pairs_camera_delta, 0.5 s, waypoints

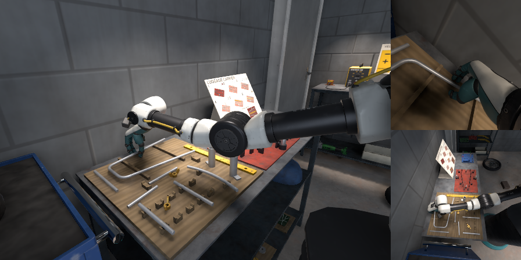R -235 92 801, 2 93 36, -82 -19 54, 28, tips 15 26 124, 23 68 126, 6 68 125, -10 40 66, -21 39 59. Base. Camera 393, -2 -93 -36

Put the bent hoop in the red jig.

position x=+0 y=+0 z=+0 grip=-17 thumb thumb_x=+0 thumb_y=+7 thumb_z=+0 index index_x=+0 index_y=-11 index_z=-1 middle middle_x=+0 middle_y=-10 middle_z=+0 ring ring_x=+0 ring_y=+0 ring_z=+0 little little_x=-1 little_y=-1 little_z=+0 | base forward=+0 left=+0 turn_left=+0.0
